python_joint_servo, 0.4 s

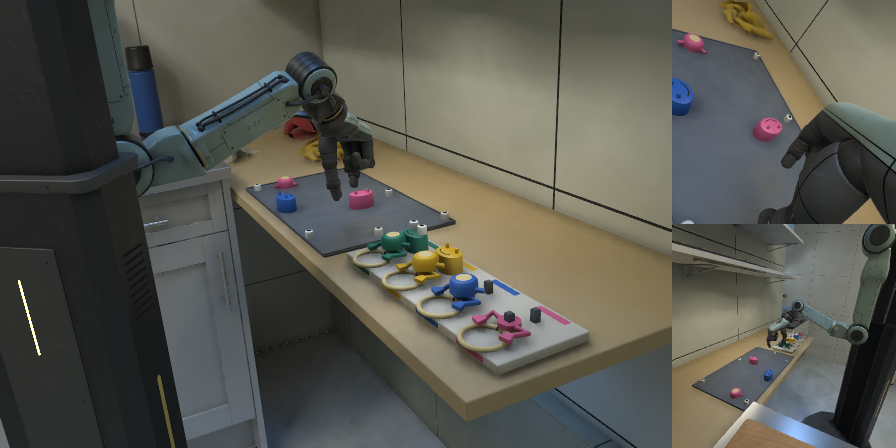R joints 51 -7 119 23 -82 -38, 405 -257 100, 0 -1 -100, 98 -19 1, 35, tips 20 19 148, 20 93 150, 8 53 89, -13 49 80. Torso joints 771. Base. Camera -778 -619 493, 89 29 -36, 28 -96 -8
arm.servo_j([0.895, -0.120, 2.073, 0.398, -1.432, -0.658])
arm.gripper.move(0.035)
arm.move_thumb(0.020, 0.019, 0.148)
arm.move_index(0.020, 0.093, 0.150)
arm.move_middle(0.008, 0.053, 0.089)
arm.move_ring(-0.013, 0.049, 0.080)
torso.move(0.771)
base.move(0.000, 0.000, 0.000)

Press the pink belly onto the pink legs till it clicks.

arm.servo_j([0.672, -0.034, 1.981, 0.442, -1.452, -0.709])
arm.move_middle(0.007, 0.052, 0.089)
